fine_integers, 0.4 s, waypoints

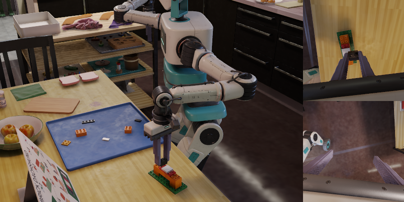R 170 -603 977, 0 0 -100, 0 -100 0, 128. L 217 575 876, 1 0 -100, 84 54 0, 30. Base. Camera 336 1656 1682, -7 -88 -46, -100 9 -2
17023,-60295,97714,-31412,4,2,12800,21676,57524,87554,15050,27489,-21,3018,0,0,0

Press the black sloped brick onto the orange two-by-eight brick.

17027,-60293,97727,-31414,2,6,12800,16882,60187,84739,14849,27693,19,5,2,6,2
